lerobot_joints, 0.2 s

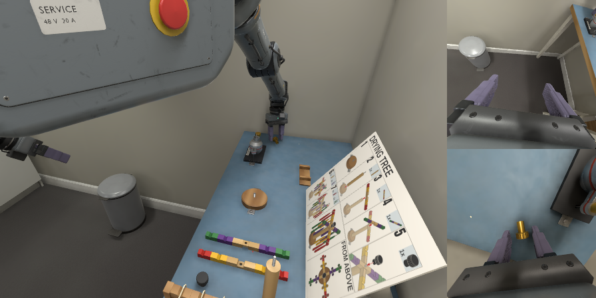R joints 20 44 50 13 -13 -66 -23, 232 -757 25, -12 7 -99, 48 88 0, 44. L joints 36 33 -48 84 -61 -11 -138, 508 84 180, 13 -62 -77, -94 -33 11, 94. Torso joints 681. Camera -340 95 587, 64 -56 -53, -67 -74 -3
{"right_j1.pos": 19.6, "right_j2.pos": 44.5, "right_j3.pos": 50.3, "right_j4.pos": 12.9, "right_j5.pos": -12.9, "right_j6.pos": -65.9, "right_j7.pos": -22.9, "right_grip.pos": 46, "left_j1.pos": 35.9, "left_j2.pos": 33.5, "left_j3.pos": -48.4, "left_j4.pos": 84.2, "left_j5.pos": -61.4, "left_j6.pos": -11.2, "left_j7.pos": -138.1, "left_grip.pos": 100, "t1.pos": 680.9}

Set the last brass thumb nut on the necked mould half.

{"right_j1.pos": 23.1, "right_j2.pos": 44.6, "right_j3.pos": 52.6, "right_j4.pos": 8.3, "right_j5.pos": 0.0, "right_j6.pos": -63.4, "right_j7.pos": -36.0, "right_grip.pos": 46, "left_j1.pos": 35.9, "left_j2.pos": 33.4, "left_j3.pos": -48.4, "left_j4.pos": 84.0, "left_j5.pos": -61.3, "left_j6.pos": -11.2, "left_j7.pos": -138.2, "left_grip.pos": 100, "t1.pos": 682.0}
